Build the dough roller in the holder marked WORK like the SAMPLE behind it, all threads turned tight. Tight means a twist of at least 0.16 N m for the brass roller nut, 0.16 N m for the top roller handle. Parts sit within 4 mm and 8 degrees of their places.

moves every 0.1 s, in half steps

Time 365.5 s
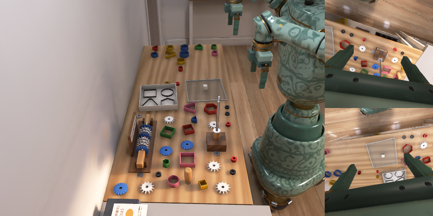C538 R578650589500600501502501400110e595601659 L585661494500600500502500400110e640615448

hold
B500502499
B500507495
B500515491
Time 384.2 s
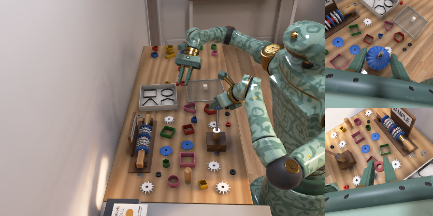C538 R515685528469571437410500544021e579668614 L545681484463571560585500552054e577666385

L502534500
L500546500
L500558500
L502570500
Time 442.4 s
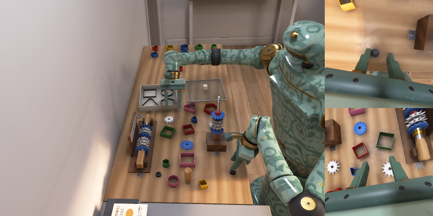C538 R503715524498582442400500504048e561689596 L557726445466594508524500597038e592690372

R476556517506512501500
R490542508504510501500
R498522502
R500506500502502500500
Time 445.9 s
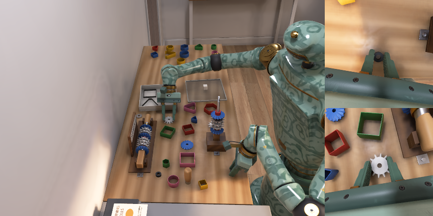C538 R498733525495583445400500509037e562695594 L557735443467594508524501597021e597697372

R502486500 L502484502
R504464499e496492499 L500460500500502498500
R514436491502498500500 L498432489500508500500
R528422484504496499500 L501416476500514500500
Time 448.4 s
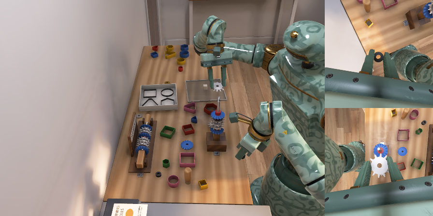C538 R547665491506592462401500485037e542659569 L556687421474594522564500577021e607669358

hold
R498498489
R497498479
R501500469 L500500500
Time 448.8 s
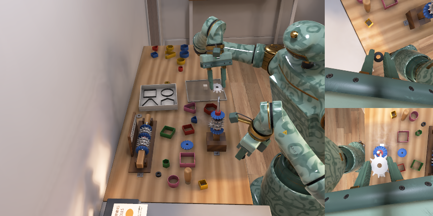C538 R547665488506593463401500485037e542658567 L556687421474594522564500577021e607669358

R505502462
R506504464
R507506471
R504510482
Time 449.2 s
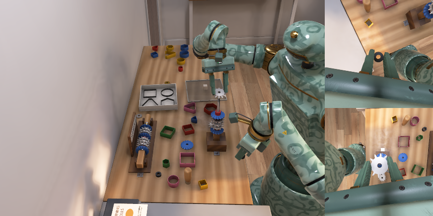C538 R548666481506593463401500485037e540658560 L556687421474594522564500577021e607669358

R502512492
R502516498
R502520498
R500524498
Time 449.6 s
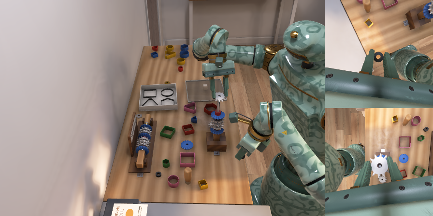C538 R548670480506592462401500485037e540660560 L556687421474594522564500577021e607669358

R501524496
R503522497e498522498
R502522500498500500500e500528502
R499520504486500497500
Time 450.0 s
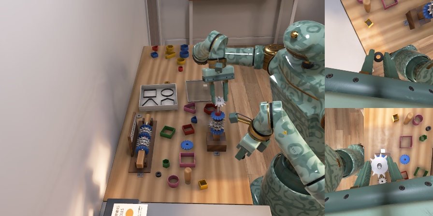C538 R548675480506592461401500485037e540665560 L556687421474594522564500577021e607669358

R498522508474500496500
R500522508474500496500
R501522504480500498500
R502526500
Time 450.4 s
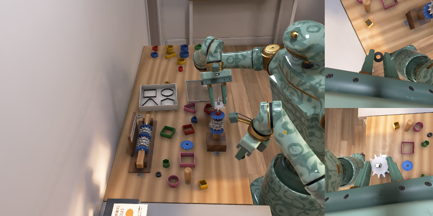C538 R548680481508584446401500485037e542678567 L556687421474594522564500577021e607669358

R500532500
R500530500
R502522500500500500534
R502512500
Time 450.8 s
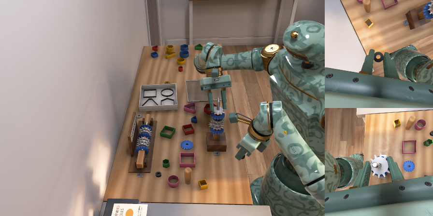C538 R548686481508584446401500485055e543683569 L556687421474594522564500577021e607669358

R502506502
hold
R500500500
hold
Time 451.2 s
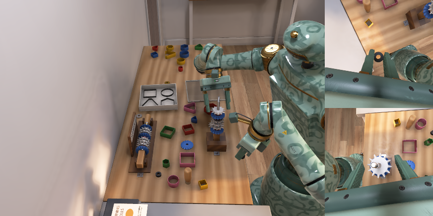C538 R548687481508584446401500485071e544684569 L556687421474594522564500577021e607669358

hold
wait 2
R500490516 L500492516498502500500
R498482534 L496486536497506497500
R495480556500496500500 L493480560495510495500
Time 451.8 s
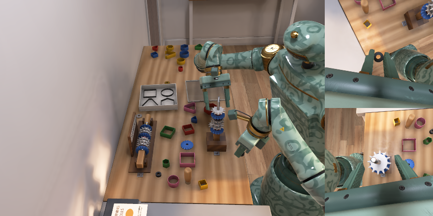C538 R547685484508584446401500485071e544682572 L555686425475595521565500576021e603667360

R495488569500492500477 L491474576495514495500
R499526566500484500500e533520561 L490468588493516494500
R508566555500474500500e541542556 L491466594494516492500
R512590546500468500500 L490466598494516492500
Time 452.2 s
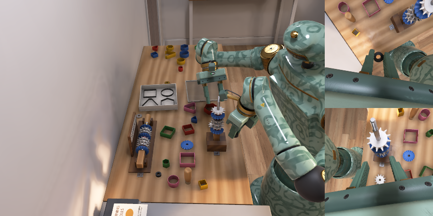C538 R547690497514583447404500473048e551686584 L553680443482597519573500569021e588658372

R515594542502468500500 L488466598493516494500
R515594540502468500500 L489464596493516494500
R513592540500468500500 L491466594493516494500
R512586538500470500500 L490468588493516496500
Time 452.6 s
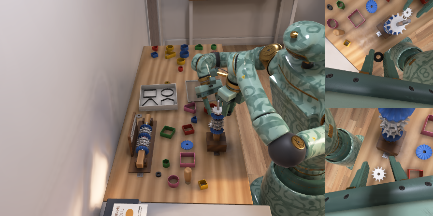C538 R550710506527583452413500451048e561693594 L550673463490598515581500559021e575647392

R510576535502476500500 L491472578495514497500
R508558527502482500500 L493478560497510497500
R506540518500486500500 L495484542498508500500
R504520509 L497492522
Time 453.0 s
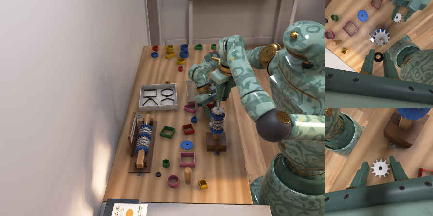C538 R552724512534583457421500438048e566694599 L548668477493599512585500552021e571641407

hold
hold
hold
R500498500
hold
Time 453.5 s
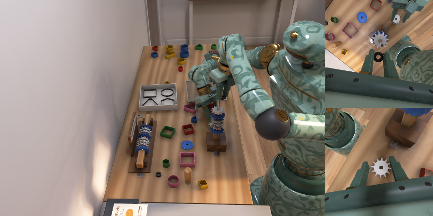C538 R552724512534583457422500438048e566694599 L548668478493599512585500552021e571641408

R500508500 L502498502
R500524500 L502496509
R500534502 L500498516
R502536502502502500500 L493500521
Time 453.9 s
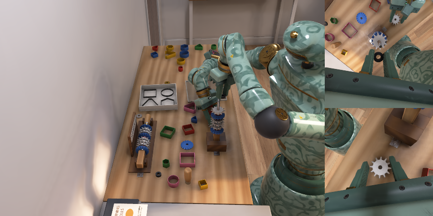C538 R552729512534583457422500438048e567696599 L548667479493599512585500552021e571640409

R502528500 L489502522
R500518500 L490504518
R500510500500500502500 L495506513500500500500
L499506506
